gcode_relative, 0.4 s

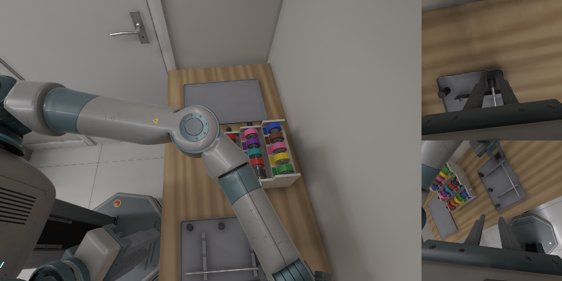R 426 4 1082, 25 33 -91, -42 -81 -41, 36. L 730 -18 827, 6 1 -100, 17 -98 0, 34. Base. Camera 575 7 1556, -8 47 -88, 99 11 -3

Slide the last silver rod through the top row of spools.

T2 G91 G1 X0.0 Y0.0 Z0.0 A0.0 B0.0 C0.0 S0.3
